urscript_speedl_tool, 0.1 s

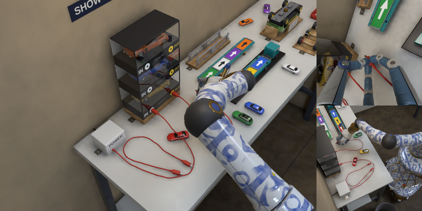R 116 911 908, -46 71 54, 46 71 -54, 5, tips 0 -7 142, 11 3 145, -12 3 145. Base. Camera 955, -4 73 68, 100 6 0

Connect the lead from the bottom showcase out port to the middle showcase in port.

speedl(in_tool([0.005, -0.002, -0.007, 0.00, 0.00, 0.00]), a=5)
rq_move(255)
set_thumb([0.000, 0.000, 0.000])
set_index([0.000, 0.000, 0.000])
set_middle([0.000, 0.010, 0.000])
set_base([0.000, 0.000, 0.00])
